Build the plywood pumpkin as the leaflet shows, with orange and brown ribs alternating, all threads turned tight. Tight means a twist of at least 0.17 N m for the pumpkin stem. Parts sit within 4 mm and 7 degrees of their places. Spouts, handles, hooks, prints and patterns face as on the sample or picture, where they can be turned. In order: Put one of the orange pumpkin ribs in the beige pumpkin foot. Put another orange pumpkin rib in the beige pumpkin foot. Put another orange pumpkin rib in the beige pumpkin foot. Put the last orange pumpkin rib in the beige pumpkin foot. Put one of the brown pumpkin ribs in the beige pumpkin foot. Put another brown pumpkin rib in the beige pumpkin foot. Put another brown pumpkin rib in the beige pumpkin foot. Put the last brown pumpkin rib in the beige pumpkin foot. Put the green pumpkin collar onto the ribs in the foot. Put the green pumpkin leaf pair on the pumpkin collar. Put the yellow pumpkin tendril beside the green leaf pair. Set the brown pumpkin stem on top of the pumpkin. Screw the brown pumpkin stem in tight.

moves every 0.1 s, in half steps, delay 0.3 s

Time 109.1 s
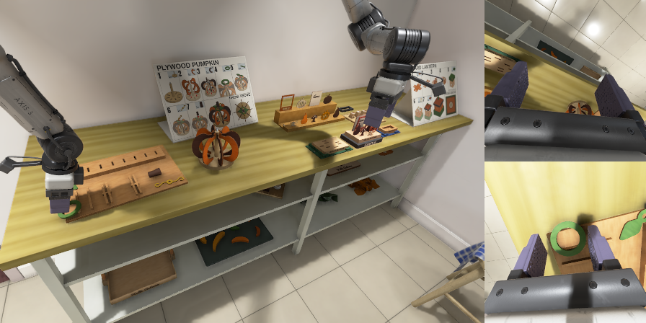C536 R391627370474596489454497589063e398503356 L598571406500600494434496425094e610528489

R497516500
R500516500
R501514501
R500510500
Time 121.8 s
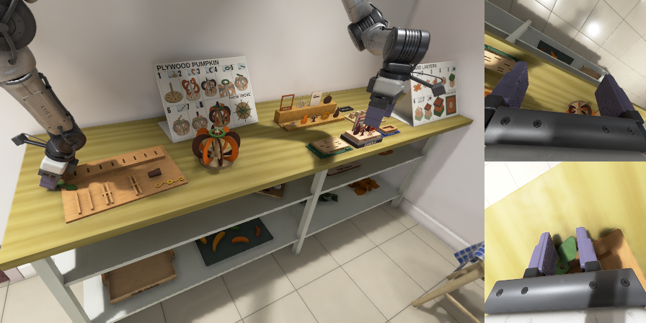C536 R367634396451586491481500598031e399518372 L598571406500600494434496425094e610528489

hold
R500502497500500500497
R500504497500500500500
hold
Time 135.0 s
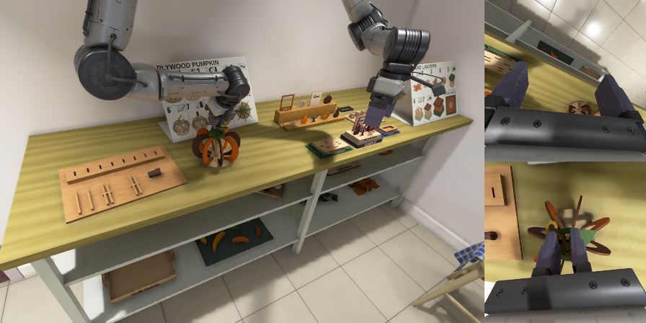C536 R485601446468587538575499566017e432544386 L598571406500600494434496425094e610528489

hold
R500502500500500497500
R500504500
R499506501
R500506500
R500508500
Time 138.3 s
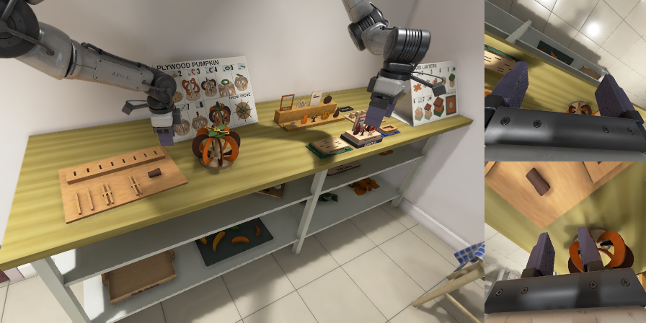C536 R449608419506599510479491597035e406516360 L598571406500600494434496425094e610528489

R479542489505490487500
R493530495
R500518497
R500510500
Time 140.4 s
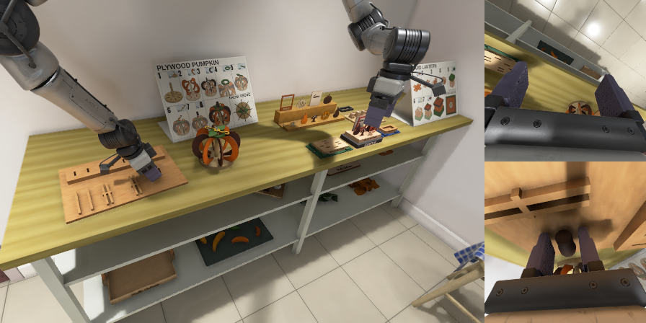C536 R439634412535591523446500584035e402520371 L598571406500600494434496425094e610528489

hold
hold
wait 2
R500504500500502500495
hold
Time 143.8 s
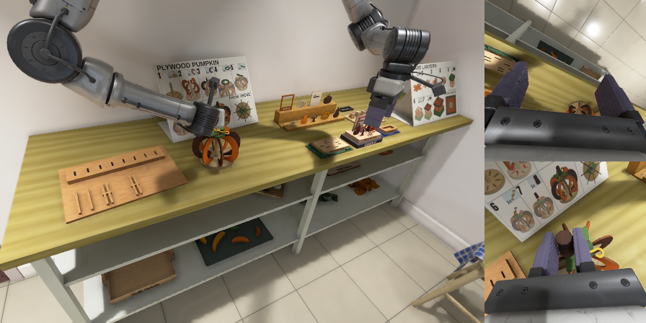C536 R485594442507538592600497494023e417532373 L598571406500600494434496425094e610528489

R499512499
R499508499
R500504500
R500502500
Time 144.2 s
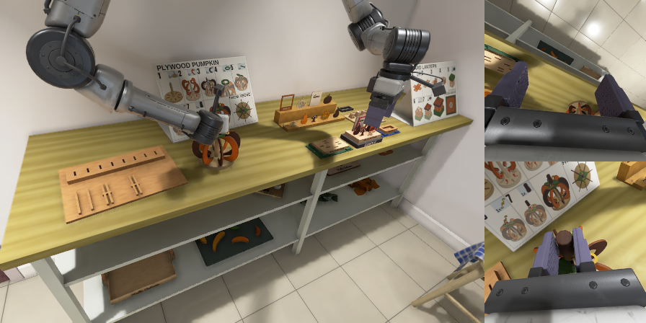C536 R488598444510534594600496491023e420536377 L598571406500600494434496425094e610528489

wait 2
R501500501501500501500
R501502501504500502500
R500504500504500502500
R499506499
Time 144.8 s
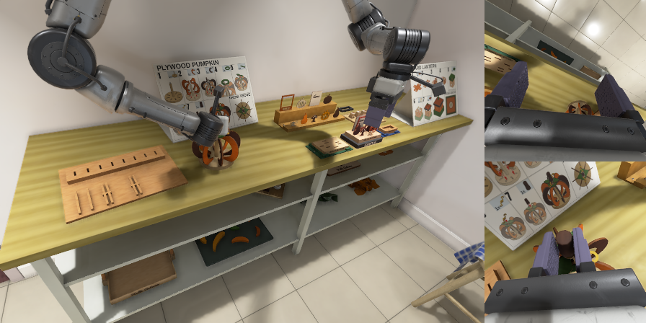C536 R488599444510534594600496491023e421536377 L598571406500600494434496425094e610528489

R500506500
R500508500
R500508500
R500506500
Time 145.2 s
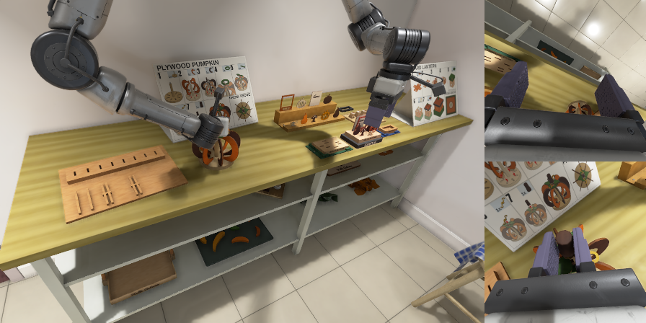C536 R488600444509532594600498491023e421537378 L598571406500600494434496425094e610528489

hold
hold
R501502499500500500511 L500500500500500500460
L500500500500500500460
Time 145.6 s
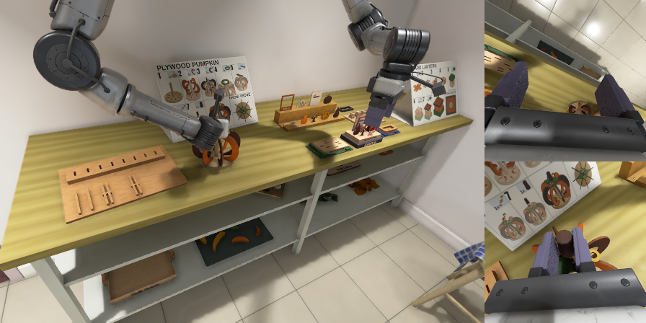C536 R488601444509532594600497491023e422537378 L598571406500600494434496425094e610528489

L500500500500500500460
L500500500500500500460
L500500500500500500460
L500500500500500500460
L500500500500500500463
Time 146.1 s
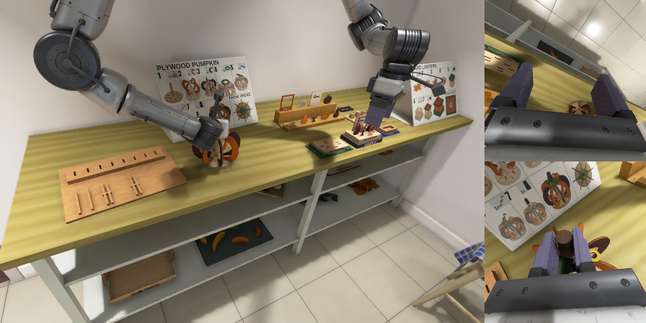C536 R487601444509532594600497491023e422537378 L598571406500600494434496425082e610528489

hold
hold
hold
R500500500499498501500 L499502501
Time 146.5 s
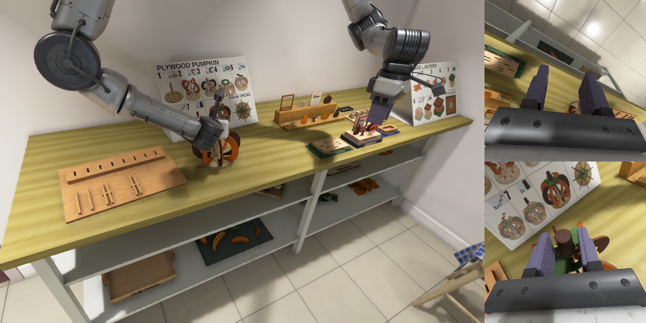C536 R488601444509532594600497491034e422537378 L598571406500600494434496425039e610528489

R499498501490482501500 L487508512503494503500
R499496501483464499500 L472518529507486507500
R499496501476452498500 L454532545511478512500
R499500501472444496500 L440542558513474518500
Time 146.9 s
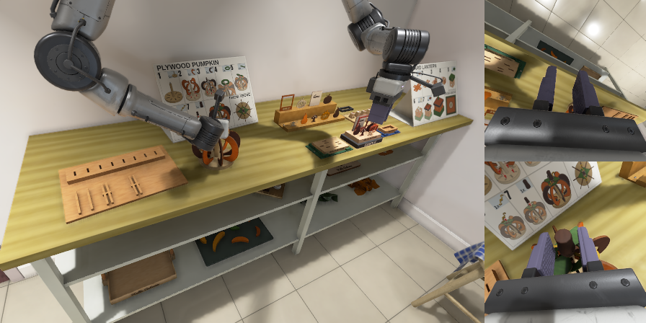C536 R488601444509532594600498492034e422537378 L598571406500600494434496425026e610528489

R496502501468436492500 L428546566513470520500
R497504500465428486500 L426548568513468520500
R499504499465426480500 L424548568513466523500e448524559
R497504497468426477500 L425548566512468525500e445520561
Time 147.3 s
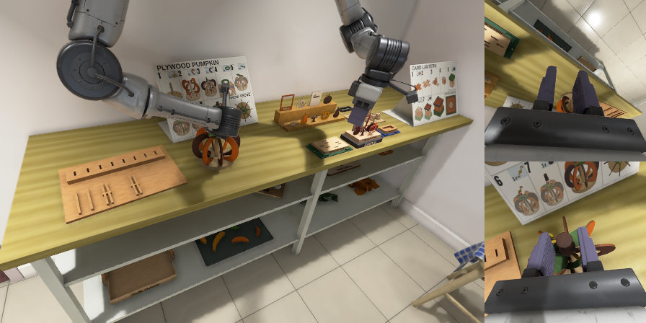C536 R487601444475550583595497530034e432540373 L586579417490600502449496414026e605532495

R497504497473426473500 L424548568509468524500
R500504497477426469500 L425548566506468524500
R500504497483426467500 L425548566505466526500
R500504497487426466500e558500501 L425548564505466526500
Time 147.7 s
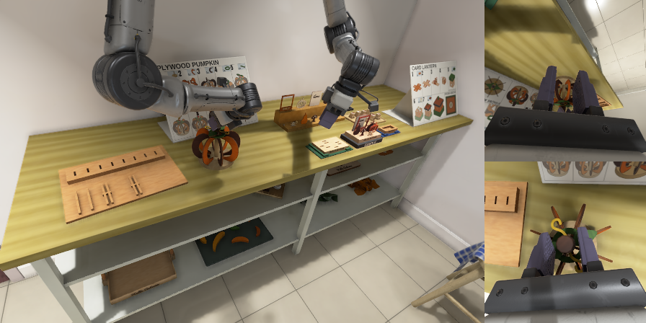C536 R487601444450570551570498572034e450543371 L572588429475597506469498405026e594537507

R500502497492426464500 L425548564505468526500
R502500496497428462500 L427548562502468526500e442492564
R501500499503428462500 L421548556499468525500
R501500499507428463500e542488480 L413548545498468524500
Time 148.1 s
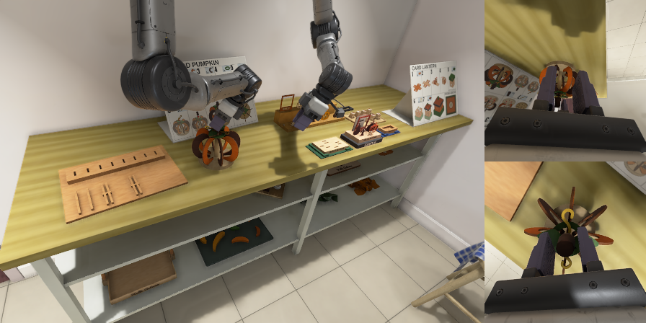C536 R487602443455589508514499599034e463544372 L554599445454589500497499400026e584537522

R503498500511432468500 L410546520498472521500
R503498500512440472500e514488476 L405544498496476517500
R500498500515448478500e481494482 L403544481497486511500
R500498500513458482500e465496483 L403542475498494504500
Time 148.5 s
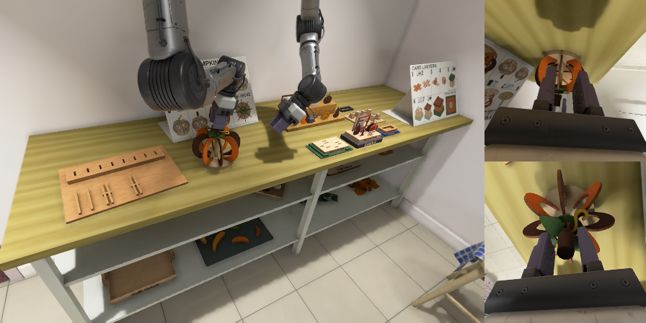C536 R487602443479598493467499594034e472542370 L539609455441580489518500402026e571536533

R501498499509476489500 L411538471
R500500500 L420534476
R501500501500498500500 L443526482
L462518489500500500500
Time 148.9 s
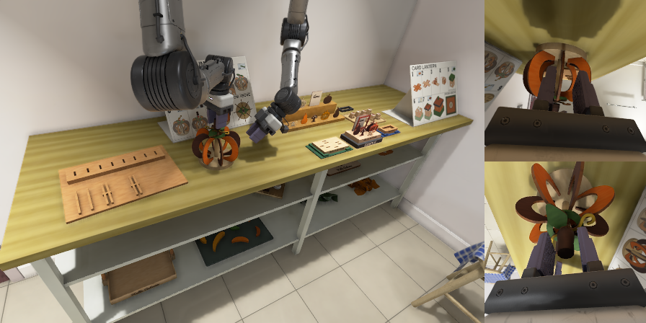C536 R487602443499600499431500572034e471540365 L516619452436574480530500405026e556540530

L482508495
hold
L500500500
hold
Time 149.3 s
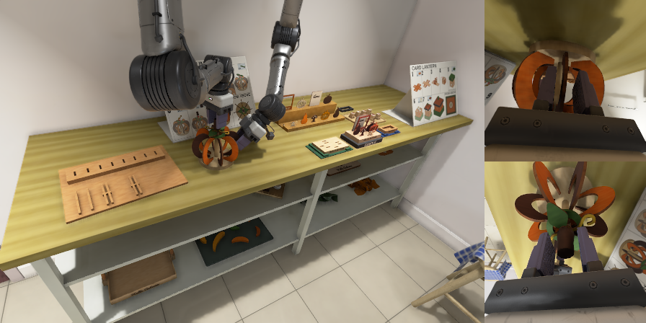C536 R487602443500600500429500571034e470540365 L504625448436574480530500404026e547544524

R500500500500500500492 L500500500500500500492
hold
R500500500 L500500503
hold
L499500501500500500492
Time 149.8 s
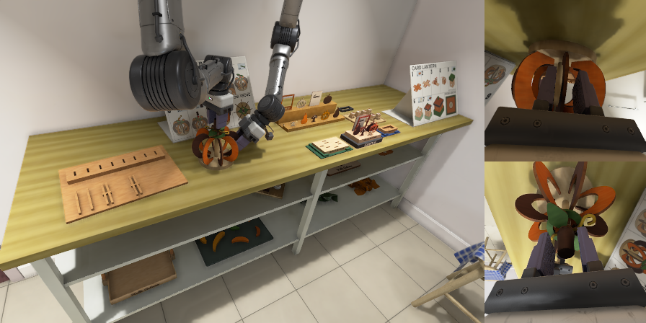C536 R488602443500600500429500571034e470540365 L504625448436574480530500405026e546544524

R500500500500500500492 L500500500
R500500500500508500500 L500500500500500500495
R500500500500542500492
R500500500500578500500 L500500500500500500497
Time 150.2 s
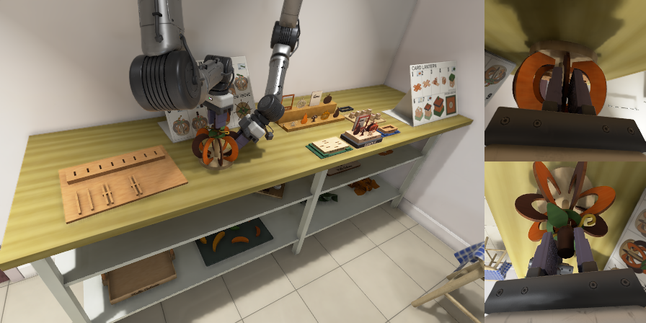C536 R488602443500600500429500571023e470540365 L504625449436574480530500405012e546544524

R499500501500594500500
R499500501500598500500e420510531
R500500500500598500500
R500500500500598500500e429504535
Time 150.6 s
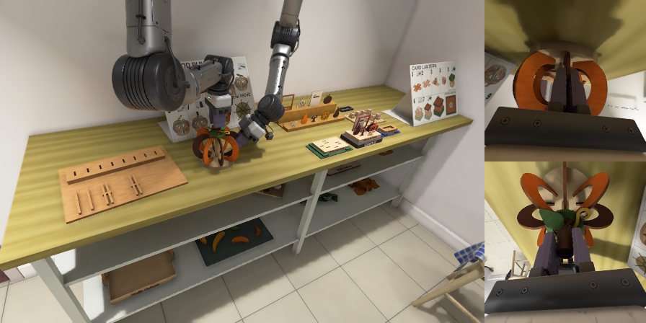C536 R488602443500600500461500592022e462542367 L504625449436574480530500405004e546544524

R499500499500600500500
R499500499500600500500e437502541
R500500500500598500500
R500500500500598500500
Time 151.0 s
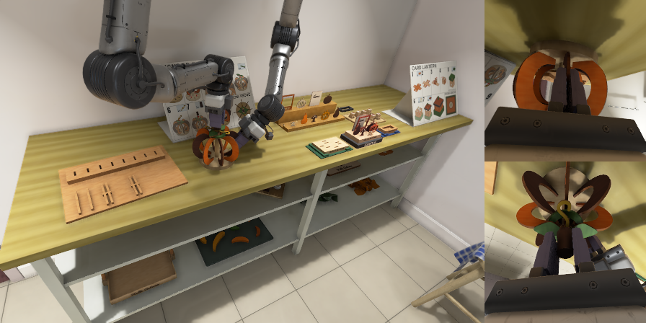C536 R488602443500600500533500594022e446543374 L504625449436574480530500405004e546544524

R500500500500598500500e447496549
R499500499500596500500
R501500499500598500500e455492552
R500500500500598500500
